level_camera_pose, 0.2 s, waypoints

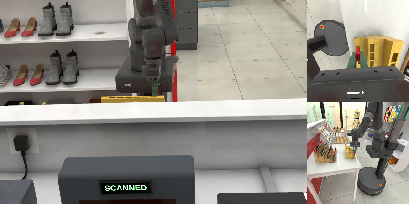R -26 672 1640, 0 100 0, -8 0 -100, 11. Base. Camera 751, -2 40 92, 100 5 0
R494668660500600500492500400011 B500500500

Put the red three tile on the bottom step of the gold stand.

R493669660500600500492500400007
